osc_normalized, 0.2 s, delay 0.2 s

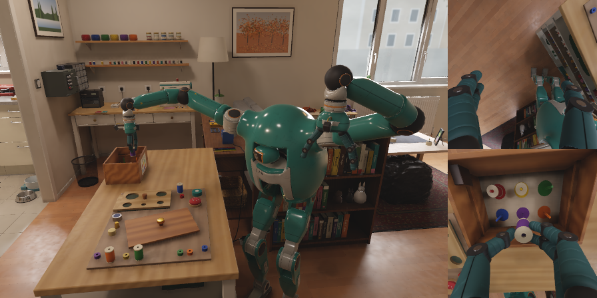R 357 -688 142, 2 -1 -100, -78 -62 -1, 19, tips 0 -18 146, 12 19 147, -12 17 146. L 425 325 335, 0 0 -100, 0 -100 0, 126, tips 0 75 145, 12 -74 147, -12 -74 147. Base. Camera 1264 530 662, -77 -54 -34, -57 82 -1

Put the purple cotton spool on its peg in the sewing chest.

[0.003, 0.000, -0.073, 0.000, 0.000, 0.000, 0.94, 0.000, 0.000, 0.000, 0.000, 0.000, 0.000, 0.000, 0.000, 0.000, 0.000, 0.000, 0.000, 0.000, 0.000, 0.000, -1.00, 0.000, 0.000, 0.000, 0.000, 0.000, 0.000, 0.000, 0.000, 0.000, 0.000, 0.000, 0.000]
